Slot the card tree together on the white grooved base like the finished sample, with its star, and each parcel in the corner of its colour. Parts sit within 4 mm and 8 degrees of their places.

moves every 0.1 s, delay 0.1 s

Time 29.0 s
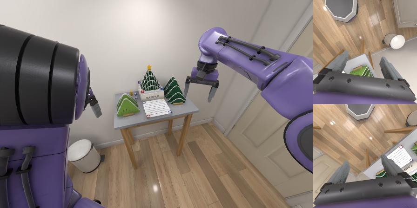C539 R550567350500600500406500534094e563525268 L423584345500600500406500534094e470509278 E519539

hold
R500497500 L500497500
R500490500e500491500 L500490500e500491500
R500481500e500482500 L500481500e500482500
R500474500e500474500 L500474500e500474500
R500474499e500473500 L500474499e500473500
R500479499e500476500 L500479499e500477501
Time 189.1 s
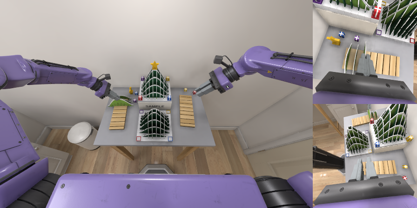C555 R552591336436577501501500600013e621530261 L443626357556583501502499400002e408529291 E500554

L516476486500515500500
L522479482500520500500
L523481481500523500500
L523482481500523500500
L523483480499523500500
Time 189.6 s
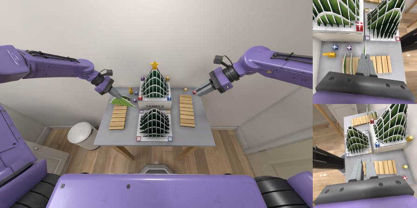C555 R552591336436576501501500600013e621530261 L451617351554583486475500403002e412524290 E500554

L523483480499523500500
L523482480499523499500
L522482481500523499500
L522482481500523499500
L522482481500523500500
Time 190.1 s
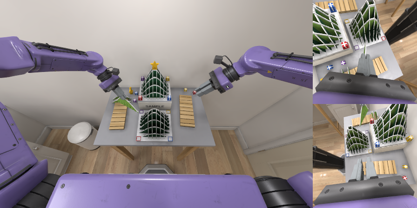C555 R552591336436577501501500600013e621530261 L461609342546583468443500418002e417521290 E500554

L522482481500523500500
L522482481500523500500e511496502
L522483482499522500500
L521483482499522500500
L521483482500522500500
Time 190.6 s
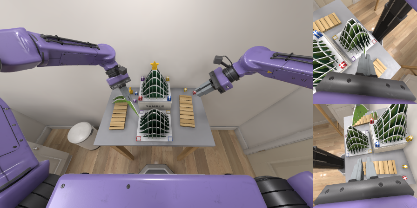C555 R552591336436577501501500600013e621530261 L470602334532583454419499442002e422519290 E500554

L521482482500523500500
L521482482500523500500
L521483482499523500500
L521484482499523499500
L520488483500523499500
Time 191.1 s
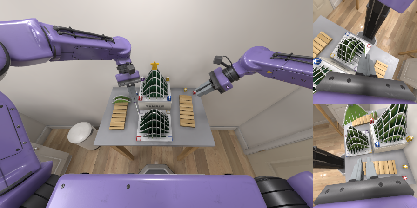C555 R552591336436577501501500600013e621530261 L479594326514583445403499474002e430517290 E500554

L519495484500522500500
L517510486500519500500
L514523488500515500500
L509530493500509500500
L504528497500504500500
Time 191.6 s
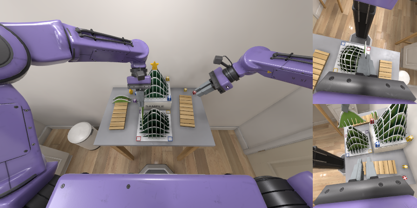C555 R552591336436576501501500600013e620530261 L486599320499582443400499501002e438518293 E500554

L500518500
hold
hold
hold
hold
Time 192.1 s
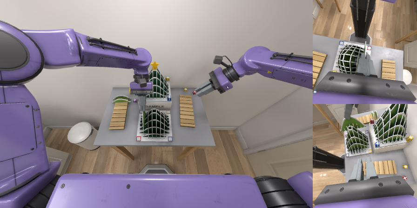C555 R552591336436576501501500600013e621530261 L487603320499582443400499501002e438520294 E500554

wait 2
L500505500
L500510500
L500516500e499508507
L500519500
L500523500
